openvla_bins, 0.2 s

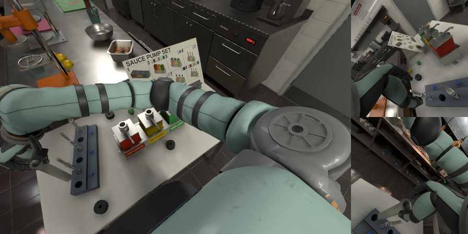R -370 123 380, -3 60 80, -93 27 -24, 24, tips 12 19 104, 18 56 106, 3 56 105. L -454 -10 520, -2 60 80, -63 61 -48, 44, tips 13 -11 105, 18 -67 106, 3 -67 106. Base. Head -36 51. Camera 656, 3 -60 -80

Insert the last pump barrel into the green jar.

143 101 113 128 128 128 29 128 128 128 128 128 128 128 128 128 128 128 128 128 128 128 140 128 128 128 128 128 128 128 128 128 128 128 128 128 128
